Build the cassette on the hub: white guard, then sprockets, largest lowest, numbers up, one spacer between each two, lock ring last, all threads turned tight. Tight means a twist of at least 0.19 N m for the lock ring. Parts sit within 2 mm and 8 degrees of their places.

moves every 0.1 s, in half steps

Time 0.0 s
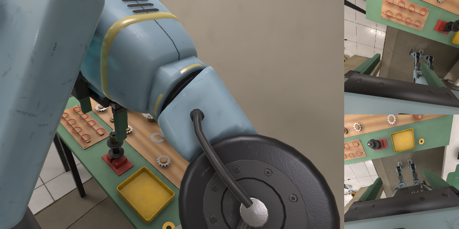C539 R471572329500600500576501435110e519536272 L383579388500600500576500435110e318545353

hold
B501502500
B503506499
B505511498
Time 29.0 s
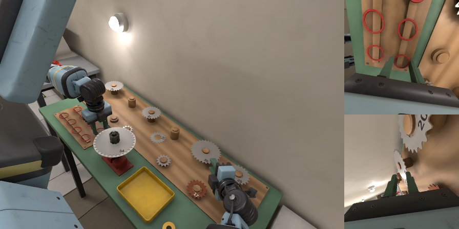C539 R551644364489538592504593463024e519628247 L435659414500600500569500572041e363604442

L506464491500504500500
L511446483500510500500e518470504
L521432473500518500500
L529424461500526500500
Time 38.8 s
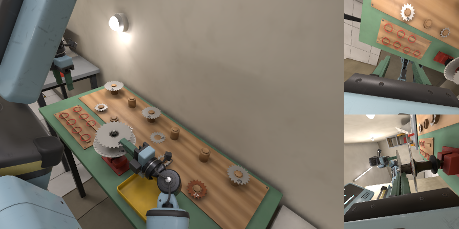C539 R469626368424493565495600505001e505651259 L404609423500600500583500445060e333581439

R500500503496500496500
R501498504497500497500
R499500501499500499500 L500500500
R497502497
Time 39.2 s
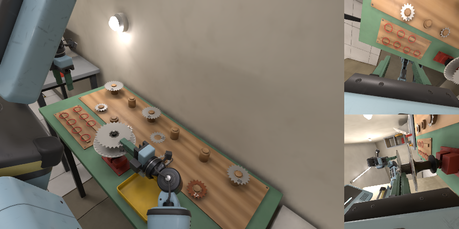C539 R469626368424496565497600503001e507649259 L404609423500600500583500445060e333581439

R500502497
R503502497
R503502500
R503502503
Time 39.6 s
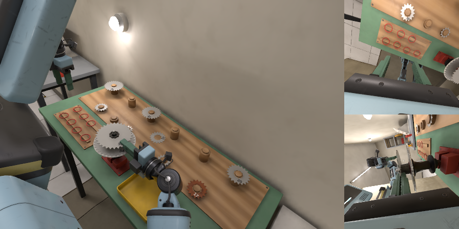C539 R469627368424496565497600503001e506649258 L404609423500600500583500445060e333581439

R499502504
R497502503
R497500500499500499500
R497500497
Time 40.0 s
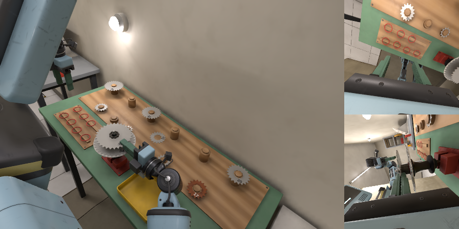C539 R469627368424497565498600502001e507649259 L404609423500600500583500445060e333581439

R499500499497500497500
R500502500497500497500
hold
hold
hold
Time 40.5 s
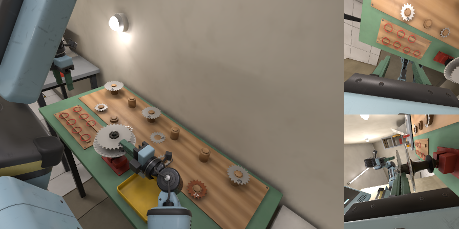C539 R469627368424499565499600501001e508648259 L404609423500600500583500445060e333581439

R500504500 L504506496500496500492
R500506500 L507516490500488500500
R500508500 L514528483500478500500
R500508500500500500511 L519538477500472500500e514502505
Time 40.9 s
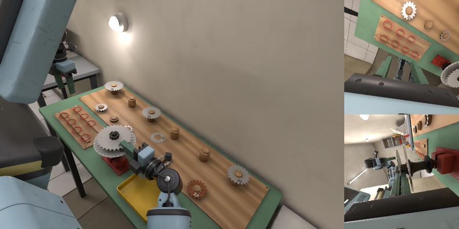C539 R469629368424499565499600501002e507649258 L406614421500600500589500455052e334581439

R500506500 L524544473499468499500e517502505
L525546471499464499500
L525548471500464500500
L526546473500466500500
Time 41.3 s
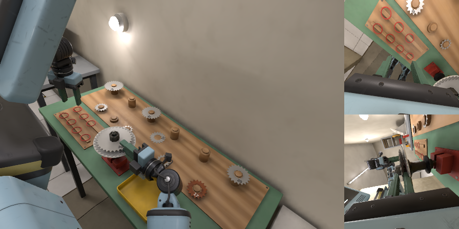C539 R469629368424499565500600501012e507649258 L411624415500600500598500480052e340583441

R504500499 L525548471499464499500
R508500494 L525546471499464499500
R514502488 L525546471500466500500
R518500484 L525546471500464500500
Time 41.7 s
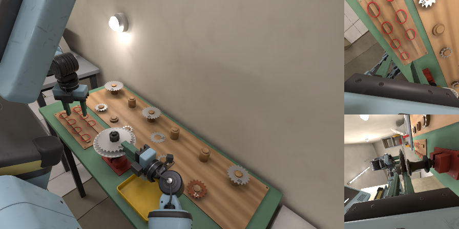C539 R471629366424499565500600500012e507648257 L417635408500600500600500507052e347586442

R524500481 L525548471499464499500
R531498480499500499500 L522550474499466499500
R542492482494502494500 L517554480500472500500e528520502
R555486486488504489500 L512556487500476500500e517520503
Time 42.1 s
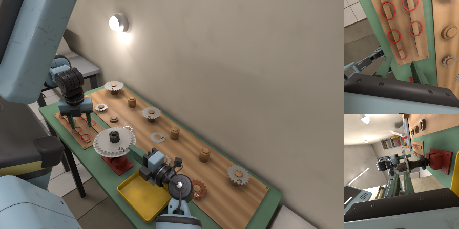C539 R479628362425504566502600497012e509645253 L421646403500600500595500530052e355591443

R566478492480504483500 L506548494500484500500
R574470499473506479500 L501534499499490499500
R578468503470508477500 L500516500
R578470503471508475540
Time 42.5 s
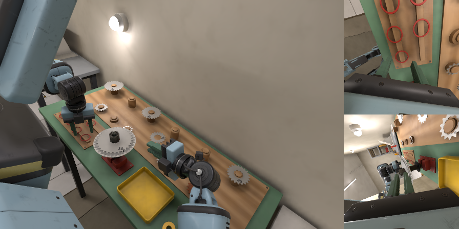C539 R495622362431528566517596477012e519632253 L422652403500600500593500537052e356595443

R579474501473508476540
R579482501471508478540 L500500500
R579496501470508477540
R579508501471506475540
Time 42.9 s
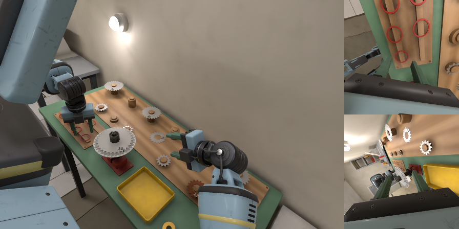C539 R513620362441553561531584456064e526620259 L422652403500600500593500537052e356595443

R581516500471506475540
R581520500470508477528
R579520499470508477500
R579518499471508475500
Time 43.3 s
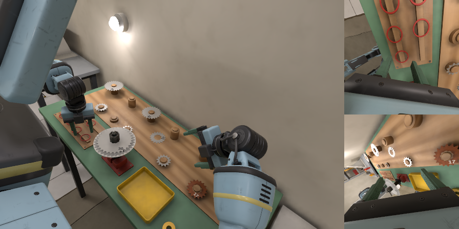C539 R531624361455575549541566437099e530612267 L422652403500600500593500537052e356595443

R581518500473508476500
R581518500473508476500
R582520498471508475500
R585522498471506475500
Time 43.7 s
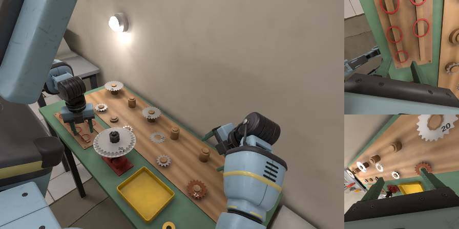C539 R549628360472590533546543422099e532605276 L422652403500600500593500537052e356595443

R588522498470506477500
R588522498470508477500
R586524500473508476500
R582528498474506475500
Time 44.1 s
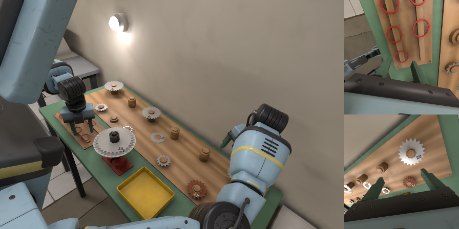C539 R568633359489599513547517413099e531598290 L422652403500600500593500537052e356595443

R566538497477506478500
R545546499481504482500
R524546501488502489500
R510536501494502494500
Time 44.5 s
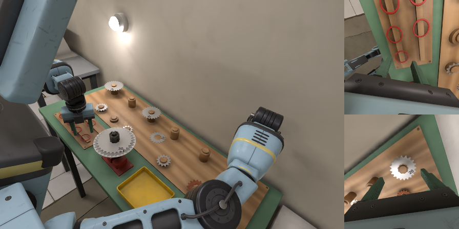C539 R576642359499600501545501411099e529596299 L422652403500600500593500537052e356595443

R500520500
R500508500
hold
hold
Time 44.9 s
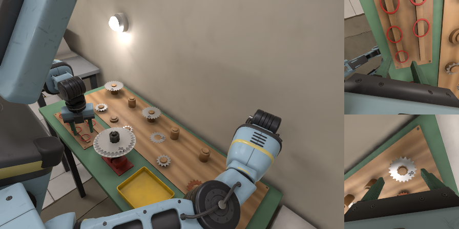C539 R577643359499600500545500411099e528597299 L422652403500600500593500537052e356595443

R499500501 L500510500
L501522501
L501530501
L500530500
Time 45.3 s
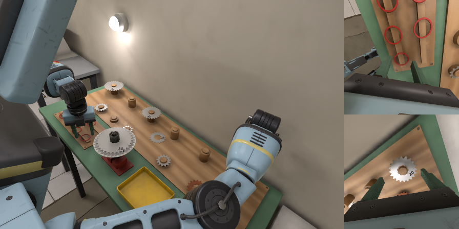C539 R576643359499600500545500411099e528597299 L422657403500600500593500537052e356597443

L501524499
L501516499
hold
hold
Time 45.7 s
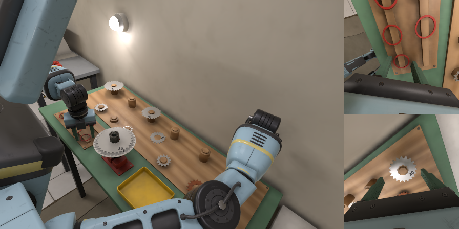C539 R576643359499600500545500411099e528597299 L422660403500600500593500537052e356599443

L500500500500500500495
hold
L500500500500500500481
hold
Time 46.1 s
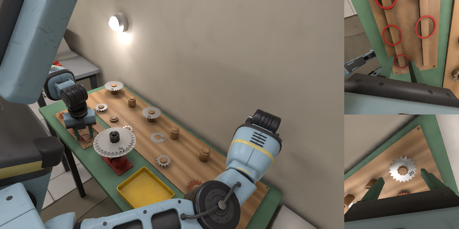C539 R576643359499600500545500411099e528597299 L422660403500600500593500537041e356599443

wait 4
L500498500
L500492500
L501480499
L510460493500504500500
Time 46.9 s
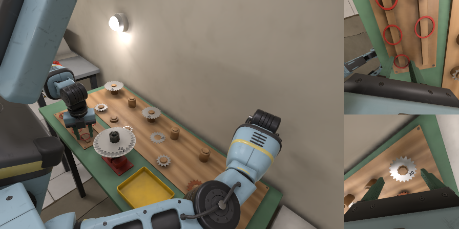C539 R576643359499600500545500411099e528597299 L422658403500600500593500537041e356598443

L522440485500506500500
L538428475501510501500e555458503
L550420468501514501500
L555416466500514500500
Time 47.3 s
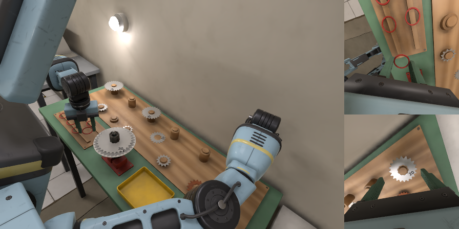C539 R576643359500600500545500411099e528597299 L430643398500600500596500530041e367590443

L556418465500514500500
L554418464500514500500
L556418462500516500500
L560430461500516500500
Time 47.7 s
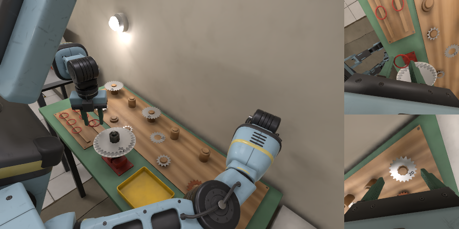C539 R576643359499600500545500411099e528597299 L442624390500600500598500519041e383581439

L569446458500516500500e579458465
L574472452500516500500
L574494452501516499500
L557514464501512499500
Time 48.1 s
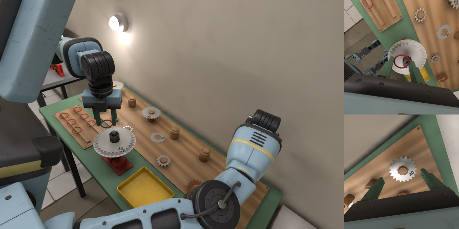C539 R576643359499600500545500411099e528597299 L457617379500600500600500506041e401575430

L535522478499508499500
L515524490499504499500
L503516497
L500508500
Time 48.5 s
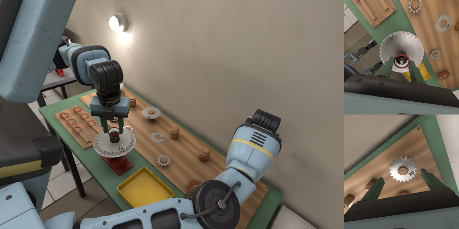C539 R576643359499600500545500411099e528597299 L462621376500600500600500503041e406577428

hold
hold
hold
L500504497507500501500
